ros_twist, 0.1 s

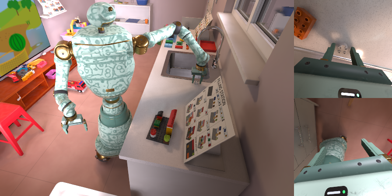R 362 -241 335, 0 0 -100, 0 -100 0, 110. L 153 673 451, 0 -1 -100, -35 -94 1, 48. Base. Camera 1136 41 1196, -75 17 -64, 22 98 1

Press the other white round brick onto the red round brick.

right_twist: {linear: {x: 0.000, y: 0.000, z: 0.000}, angular: {x: 0.00, y: 0.00, z: 0.00}}
right_gripper: {position: 0.110}
left_twist: {linear: {x: 0.002, y: 0.002, z: 0.005}, angular: {x: 0.00, y: 0.00, z: 0.00}}
left_gripper: {position: 0.008}
cmd_vel: {linear: {x: 0.000, y: 0.000}, angular: {z: 0.00}}
